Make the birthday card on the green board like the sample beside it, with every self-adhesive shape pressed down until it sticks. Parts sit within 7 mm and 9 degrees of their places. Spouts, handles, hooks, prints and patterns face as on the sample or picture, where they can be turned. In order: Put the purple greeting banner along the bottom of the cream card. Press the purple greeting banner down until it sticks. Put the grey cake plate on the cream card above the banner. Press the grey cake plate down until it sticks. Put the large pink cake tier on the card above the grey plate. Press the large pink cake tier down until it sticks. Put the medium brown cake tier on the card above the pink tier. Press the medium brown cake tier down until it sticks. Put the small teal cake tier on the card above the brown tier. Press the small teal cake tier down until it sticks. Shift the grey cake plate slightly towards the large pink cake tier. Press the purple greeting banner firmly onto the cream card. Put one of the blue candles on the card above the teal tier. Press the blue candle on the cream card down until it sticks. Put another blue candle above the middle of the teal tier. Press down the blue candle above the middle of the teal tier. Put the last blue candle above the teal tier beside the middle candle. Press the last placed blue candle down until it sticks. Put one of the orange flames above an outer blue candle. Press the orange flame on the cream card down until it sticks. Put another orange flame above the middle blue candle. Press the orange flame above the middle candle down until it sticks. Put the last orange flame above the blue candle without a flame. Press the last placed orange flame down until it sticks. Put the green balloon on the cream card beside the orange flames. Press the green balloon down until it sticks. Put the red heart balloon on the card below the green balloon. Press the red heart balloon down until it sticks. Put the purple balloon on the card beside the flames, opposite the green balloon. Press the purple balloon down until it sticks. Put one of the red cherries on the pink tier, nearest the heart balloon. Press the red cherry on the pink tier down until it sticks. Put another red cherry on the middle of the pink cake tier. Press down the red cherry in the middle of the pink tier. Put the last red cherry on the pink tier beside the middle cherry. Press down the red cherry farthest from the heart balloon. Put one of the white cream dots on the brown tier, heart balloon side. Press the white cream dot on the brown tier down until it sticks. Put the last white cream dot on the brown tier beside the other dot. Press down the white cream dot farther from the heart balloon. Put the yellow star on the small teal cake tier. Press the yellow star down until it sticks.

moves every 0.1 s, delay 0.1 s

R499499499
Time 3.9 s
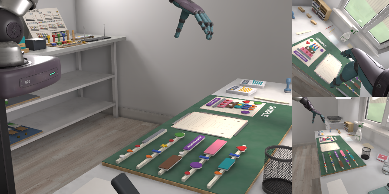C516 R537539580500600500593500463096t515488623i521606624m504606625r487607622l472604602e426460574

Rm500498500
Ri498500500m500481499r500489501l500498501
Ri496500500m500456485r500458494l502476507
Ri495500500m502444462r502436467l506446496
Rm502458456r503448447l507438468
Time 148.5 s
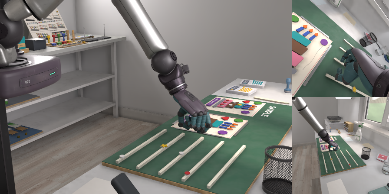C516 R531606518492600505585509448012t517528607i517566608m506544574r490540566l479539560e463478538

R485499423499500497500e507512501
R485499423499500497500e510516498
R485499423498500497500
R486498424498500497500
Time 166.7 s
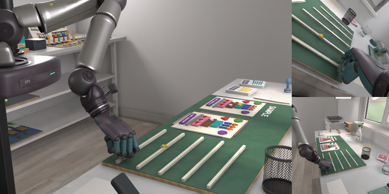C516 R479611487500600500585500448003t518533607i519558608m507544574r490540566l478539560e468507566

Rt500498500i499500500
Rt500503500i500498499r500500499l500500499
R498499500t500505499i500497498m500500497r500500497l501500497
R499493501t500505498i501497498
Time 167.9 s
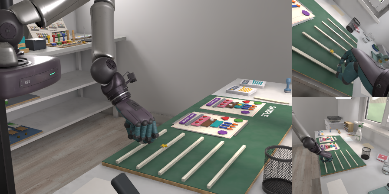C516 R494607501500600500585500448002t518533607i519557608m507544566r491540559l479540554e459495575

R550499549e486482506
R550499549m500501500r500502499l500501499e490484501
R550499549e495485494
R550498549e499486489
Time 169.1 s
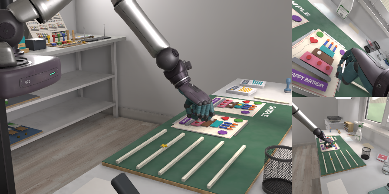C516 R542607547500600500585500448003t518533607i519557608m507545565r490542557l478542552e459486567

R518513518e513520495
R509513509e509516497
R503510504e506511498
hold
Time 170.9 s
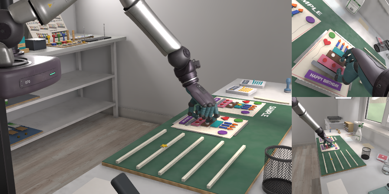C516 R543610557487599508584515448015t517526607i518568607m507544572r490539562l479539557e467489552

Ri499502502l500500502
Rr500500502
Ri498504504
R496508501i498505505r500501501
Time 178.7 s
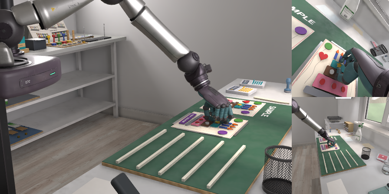C516 R557611554498600502582503443011t518528607i518563608m507544567r490541559l478540554e469498557

R483497514506500508500m499500506r500499504
R489503509i500501500r500499505l501499502
R494510503m500500503r500500502l501500502
R498513500r500500502
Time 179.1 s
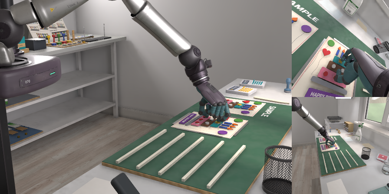C516 R552610557488599508581514443018t517524607i517570608m506543573r490540563l479538557e470495550

R498512500m500500501r500500501
Rl500501501
hold
Ri499503505
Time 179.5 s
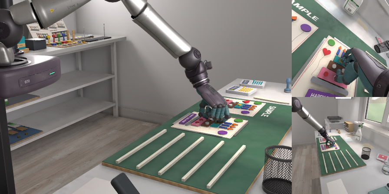C516 R553611557489599509581514443016t517524607i518567604m506543574r490540566l479538558e471497550

Ri499504505l500500501
Ri499505506
R496506502t499495500i497513506
R496494502t498488507i496528516
R495481500t499482515i496540518
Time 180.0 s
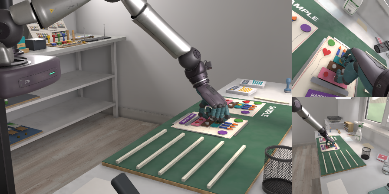C516 R552610558490599509581513443022t516519608i517569608m506543574r490540566l479539560e470496550

R490475493500499501500t499473516i498542513
R482477483499498500500t499475509i501537505
R472475472497498498500t500483502i503519497e479461500
R466463467496497495500t500493499i501500500e470451505
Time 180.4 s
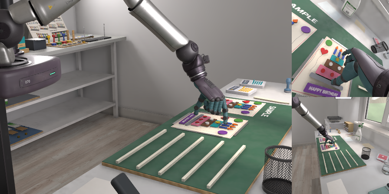C516 R549603554490599507582513444071t515490624i516608622m506543574r490540566l479539560e467487548

R460459463496497493500i499498501e464449509
R459459462496497493500i499498501e462452509
R462464464496497494500e465459508
R467469469497497495500e469468508
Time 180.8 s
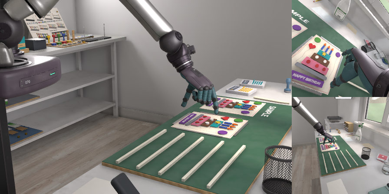C516 R538592544496600503584505446072t515488623i516607623m506543574r490540566l479539560e458475551

R476478478498498497500
R484485486498499498500
R491492492
hold
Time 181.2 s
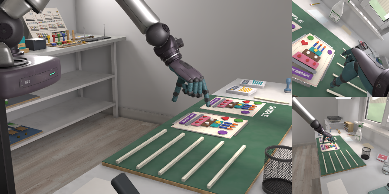C516 R531585537500600500585500448072t515488623i516606623m506543574r490540566l479539560e450466553

hold
hold
hold
hold
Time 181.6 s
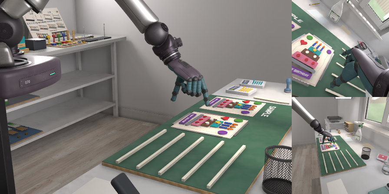C516 R531585537500600500585500448072t515488623i516606623m506543574r490540566l479539560e449466554

hold
hold
hold
hold
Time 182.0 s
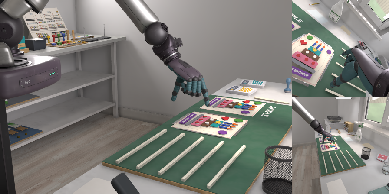C516 R531585537500600500585500448072t515488623i516606623m506543574r490540566l479539560e449466554

hold
hold
hold
hold
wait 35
done
